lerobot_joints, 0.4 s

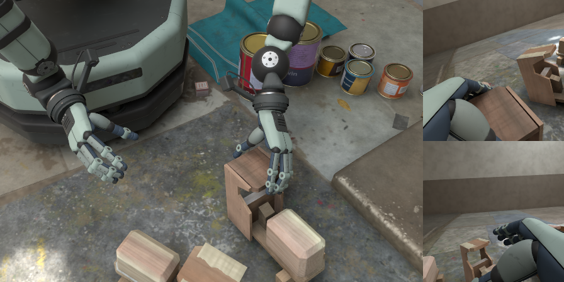R joints 105 -3 22 123 17 95 52, 471 -33 236, 57 67 -47, 82 -47 32, 81, tips 13 -10 103, 18 89 104, 3 90 105, -11 90 102. L joints 93 45 34 100 -19 22 -40, 548 170 149, 19 -55 -82, -98 -10 -16, 81, tips 13 18 99, 18 -90 104, 3 -88 105, -11 -89 102. Torso joints 71. Camera 928 -113 769, -59 30 -75, 45 89 1
{"right_j1.pos": 105.4, "right_j2.pos": -3.5, "right_j3.pos": 22.3, "right_j4.pos": 123.3, "right_j5.pos": 16.6, "right_j6.pos": 95.1, "right_j7.pos": 52.1, "right_grip.pos": 100, "right_thumb_x.pos": 12.5, "right_thumb_y.pos": -10.3, "right_thumb_z.pos": 103.3, "right_index_x.pos": 17.8, "right_index_y.pos": 89.0, "right_index_z.pos": 104.3, "right_middle_x.pos": 3.3, "right_middle_y.pos": 89.6, "right_middle_z.pos": 105.3, "right_ring_x.pos": -10.6, "right_ring_y.pos": 89.9, "right_ring_z.pos": 102.2, "left_j1.pos": 93.1, "left_j2.pos": 45.2, "left_j3.pos": 34.4, "left_j4.pos": 99.6, "left_j5.pos": -19.0, "left_j6.pos": 22.5, "left_j7.pos": -39.5, "left_grip.pos": 100, "left_thumb_x.pos": 12.5, "left_thumb_y.pos": 18.5, "left_thumb_z.pos": 99.2, "left_index_x.pos": 17.6, "left_index_y.pos": -90.5, "left_index_z.pos": 103.7, "left_middle_x.pos": 3.3, "left_middle_y.pos": -87.8, "left_middle_z.pos": 105.5, "left_ring_x.pos": -10.7, "left_ring_y.pos": -88.8, "left_ring_z.pos": 102.2, "t1.pos": 71.0}

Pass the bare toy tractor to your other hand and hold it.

{"right_j1.pos": 105.4, "right_j2.pos": -3.5, "right_j3.pos": 22.3, "right_j4.pos": 123.3, "right_j5.pos": 16.6, "right_j6.pos": 95.1, "right_j7.pos": 52.1, "right_grip.pos": 100, "right_thumb_x.pos": 12.5, "right_thumb_y.pos": -10.3, "right_thumb_z.pos": 103.3, "right_index_x.pos": 17.8, "right_index_y.pos": 89.0, "right_index_z.pos": 104.3, "right_middle_x.pos": 3.3, "right_middle_y.pos": 89.6, "right_middle_z.pos": 105.3, "right_ring_x.pos": -10.6, "right_ring_y.pos": 89.9, "right_ring_z.pos": 102.2, "left_j1.pos": 93.0, "left_j2.pos": 45.2, "left_j3.pos": 34.4, "left_j4.pos": 99.6, "left_j5.pos": -19.1, "left_j6.pos": 22.5, "left_j7.pos": -39.6, "left_grip.pos": 90, "left_thumb_x.pos": 12.4, "left_thumb_y.pos": 9.0, "left_thumb_z.pos": 103.1, "left_index_x.pos": 17.6, "left_index_y.pos": -90.4, "left_index_z.pos": 103.3, "left_middle_x.pos": 3.4, "left_middle_y.pos": -79.9, "left_middle_z.pos": 105.2, "left_ring_x.pos": -10.6, "left_ring_y.pos": -80.5, "left_ring_z.pos": 102.1, "t1.pos": 70.9}
